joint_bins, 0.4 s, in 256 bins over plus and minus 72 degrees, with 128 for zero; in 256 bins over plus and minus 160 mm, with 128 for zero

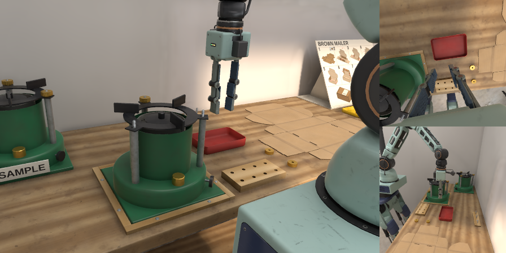R joints -12 30 -31 105 19 51 -35, 494 -101 152, -1 0 -100, 12 -99 0, 40. Torso joints 407. Base. Camera -112 361 398, 79 -48 -39, -50 -87 5

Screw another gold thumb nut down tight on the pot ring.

151 135 135 132 132 116 81 73 129 128 128 128
